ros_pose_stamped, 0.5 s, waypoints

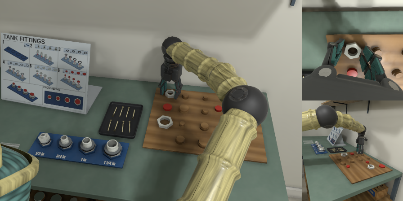R 947 -202 31, 0 0 -100, -32 -95 0, 57. Base. Camera -39 -262 869, 73 11 -67, 14 -99 -1
pose: {position: {x: 0.9467, y: -0.2020, z: 0.0309}, orientation: {x: -0.987, y: 0.161, z: -0.001, w: 0.001}}
gripper: {position: 0.0571}
base: {forward: 0.0000, left: 0.0000, turn_left: 0.000}

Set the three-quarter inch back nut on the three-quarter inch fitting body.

pose: {position: {x: 0.9468, y: -0.2021, z: 0.0310}, orientation: {x: -0.987, y: 0.162, z: -0.001, w: 0.001}}
gripper: {position: 0.0371}
base: {forward: 0.0001, left: 0.0000, turn_left: 0.000}
